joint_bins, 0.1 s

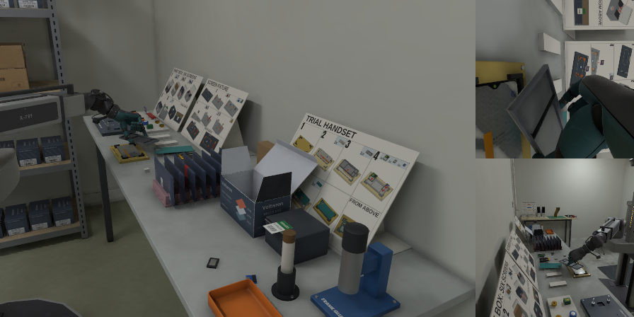R joints -61 87 96 -47 -61 15, 489 503 860, 45 -44 -77, 69 72 -1, 41, tips 15 4 122, 15 88 118, 7 33 70, -8 29 64, -17 31 56. Torso joints 558. Base. Camera 645 -1088 1345, 16 92 -35, 99 -16 2

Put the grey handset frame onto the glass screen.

125 127 133 124 110 146 70 128 128 128 128 128 128 128 128 128 128 128 128 128 128 128 128 128 128 128
